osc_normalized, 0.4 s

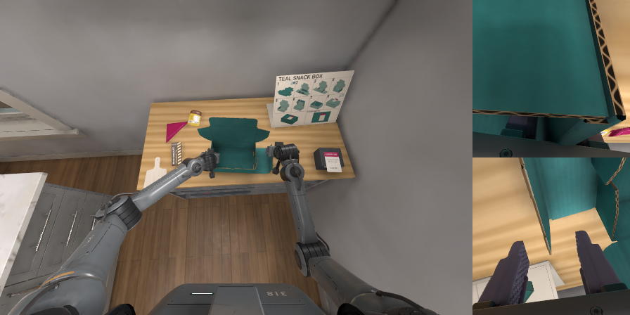R 549 -191 118, 44 4 -89, 3 100 6, 50. L 566 142 27, 53 7 -85, 3 99 10, 26. Base. Head 0 69. Camera 216 0 876, 36 0 -93, 0 -100 0

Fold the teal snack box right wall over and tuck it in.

[-0.001, -0.037, -0.258, 0.050, 0.003, 0.000, -0.07, 0.000, 0.000, 0.000, 0.000, 0.000, 0.000, 0.45, 0.000, 0.000, 0.000, 0.000, 0.000]
